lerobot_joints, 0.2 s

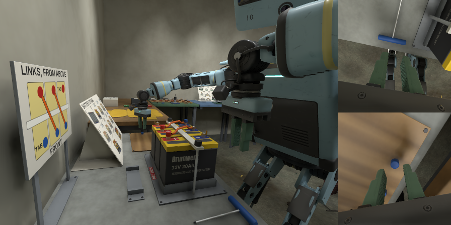R joints 100 77 -92 73 92 -70 -32, 449 -623 52, -1 0 -100, 47 -88 0, 29. L joints 131 32 -101 116 101 -82 73, 416 105 208, -5 0 -100, -16 -99 1, 22. Torso joints 393. Base. Camera 751 364 352, -44 -88 -19, -90 44 5
{"right_j1.pos": 99.8, "right_j2.pos": 77.0, "right_j3.pos": -92.2, "right_j4.pos": 72.7, "right_j5.pos": 91.9, "right_j6.pos": -70.2, "right_j7.pos": -32.4, "right_grip.pos": 26, "left_j1.pos": 130.5, "left_j2.pos": 32.2, "left_j3.pos": -101.2, "left_j4.pos": 116.4, "left_j5.pos": 100.6, "left_j6.pos": -81.5, "left_j7.pos": 72.9, "left_grip.pos": 20, "t1.pos": 393.5, "forward.pos": 0.0, "left.pos": 0.0, "turn_left.pos": 0.0}

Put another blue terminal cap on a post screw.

{"right_j1.pos": 103.4, "right_j2.pos": 76.1, "right_j3.pos": -99.0, "right_j4.pos": 71.7, "right_j5.pos": 93.9, "right_j6.pos": -67.2, "right_j7.pos": -37.8, "right_grip.pos": 26, "left_j1.pos": 130.8, "left_j2.pos": 32.2, "left_j3.pos": -100.9, "left_j4.pos": 116.4, "left_j5.pos": 100.8, "left_j6.pos": -81.8, "left_j7.pos": 72.9, "left_grip.pos": 20, "t1.pos": 391.2, "forward.pos": 0.2, "left.pos": 0.0, "turn_left.pos": 0.0}
